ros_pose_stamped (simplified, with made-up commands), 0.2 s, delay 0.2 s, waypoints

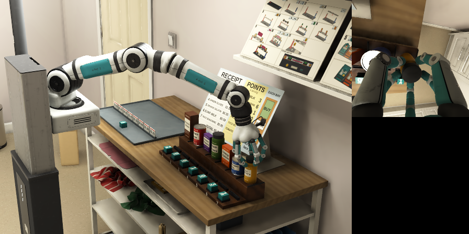R 563 -602 154, 15 -17 -97, -71 -71 2, 45, tips 0 -30 146, 30 -10 147, 18 25 146, -18 24 147, -29 -9 147. Base. Camera -550 -1974 1003, 46 81 -36, 87 -50 0
pose: {position: {x: 0.5626, y: -0.6022, z: 0.1540}, orientation: {x: 0.918, y: -0.379, z: 0.104, w: 0.052}}
gripper: {position: 0.0450}
thumb: {thumb_x: 0.0000, thumb_y: -0.0303, thumb_z: 0.1459}
index: {index_x: 0.0301, index_y: -0.0099, index_z: 0.1465}
middle: {middle_x: 0.0182, middle_y: 0.0253, middle_z: 0.1464}
ring: {ring_x: -0.0177, ring_y: 0.0244, ring_z: 0.1465}
little: {little_x: -0.0287, little_y: -0.0093, little_z: 0.1467}
base: {forward: 0.0000, left: 0.0000, turn_left: 0.000}

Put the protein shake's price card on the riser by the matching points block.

pose: {position: {x: 0.5627, y: -0.6023, z: 0.1546}, orientation: {x: 0.918, y: -0.379, z: 0.105, w: 0.052}}
gripper: {position: 0.0523}
thumb: {thumb_x: 0.0000, thumb_y: -0.0339, thumb_z: 0.1461}
index: {index_x: 0.0335, index_y: -0.0108, index_z: 0.1468}
middle: {middle_x: 0.0200, middle_y: 0.0281, middle_z: 0.1469}
ring: {ring_x: -0.0201, ring_y: 0.0272, ring_z: 0.1469}
little: {little_x: -0.0321, little_y: -0.0101, little_z: 0.1471}
base: {forward: 0.0000, left: 0.0002, turn_left: 0.000}
